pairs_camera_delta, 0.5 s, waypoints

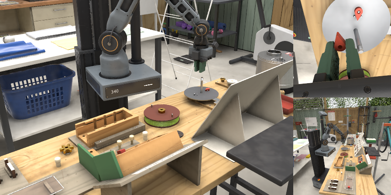R 247 -134 1492, 3 91 41, 77 25 -59, 14. Base. Camera 630, -2 -91 -41

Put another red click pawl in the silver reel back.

position x=-34 y=+67 z=-56 rotation rx=+0.1 ry=+10.5 rz=+5.1 grip=-14 | base forward=+0 left=+0 turn_left=+0.0
